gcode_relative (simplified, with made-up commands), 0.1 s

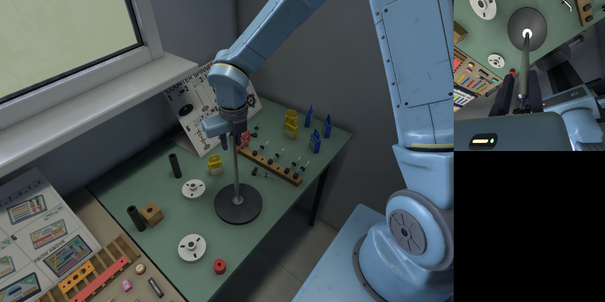R 492 -15 279, 0 0 -100, -42 -91 0, 26. Base. Camera 126 354 738, 54 -49 -69, -73 -68 -8

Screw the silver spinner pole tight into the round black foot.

G91 G1 X0.0 Y0.0 Z0.0 A0.1 B0.2 C-0.1 S25.9
